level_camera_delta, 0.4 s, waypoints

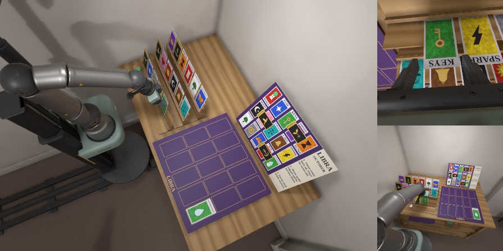R -134 917 525, 35 93 15, -38 0 92, 72. Camera 1860, 0 92 38, 100 0 0

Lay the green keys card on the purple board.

R515540506
